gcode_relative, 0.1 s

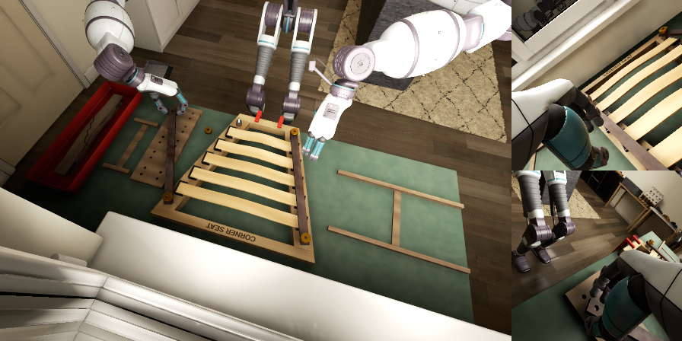R 562 -351 45, 6 2 -100, -34 94 -1, 33, tips 22 31 153, 33 85 154, 9 84 154. L 683 188 155, 0 0 -100, -99 15 0, 36, tips 21 -29 153, 34 -86 154, 9 -86 154. Base. Camera 1154 88 789, -47 -7 -88, -21 98 3

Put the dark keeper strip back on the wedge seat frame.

T1 G91 G1 X0.2 Y-0.3 Z-0.9 A0.0 B0.0 C0.0 S25.1
T1 M100 (index) 0.0 -1.1 0.0
T1 M100 (middle) 0.0 -1.1 0.0
T2 G91 G1 X0.0 Y0.0 Z0.0 A0.0 B0.0 C0.0 S35.8
